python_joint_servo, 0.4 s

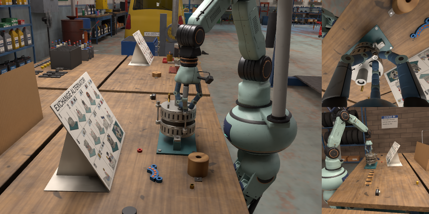R joints -49 17 104 -5 55 31, 306 349 177, 0 1 -100, 94 34 0, 19, tips 0 -18 146, 15 9 146, -15 9 146. Torso joints 309. Base. Camera 358 1418 536, 4 -95 -32, -100 -5 3
arm.servo_j([-0.856, 0.296, 1.823, -0.082, 0.959, 0.550])
arm.gripper.move(0.019)
arm.move_thumb(0.000, -0.018, 0.146)
arm.move_index(0.015, 0.009, 0.146)
arm.move_middle(-0.015, 0.009, 0.146)
torso.move(0.309)
base.move(0.000, 0.000, 0.000)

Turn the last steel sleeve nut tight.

arm.servo_j([-0.856, 0.298, 1.819, -0.080, 0.964, -0.343])
arm.move_thumb(0.000, -0.017, 0.146)
arm.move_middle(-0.014, 0.009, 0.146)
